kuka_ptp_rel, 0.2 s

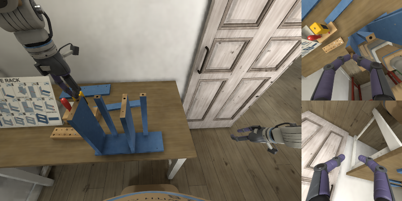R joints 27 81 -62 102 -25 -11 -22, 372 -461 86, 48 17 -86, -46 88 -9, 34, tips 0 -26 146, 0 25 146. L joints 136 26 -126 99 -70 37 -141, 400 252 375, 0 0 -100, -48 -88 0, 2, tips 0 10 145, 0 -9 146. Torso joints 607. Base. Camera 95 -5 674, 66 -2 -75, -4 -100 0

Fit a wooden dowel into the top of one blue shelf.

R: GRIP(34.0)
L: PTP_REL {A1 -0.38, A2 0.09, A3 0.07, A4 0.30, A5 0.25, A6 -0.47, A7 0.35}
L: GRIP(0.0)
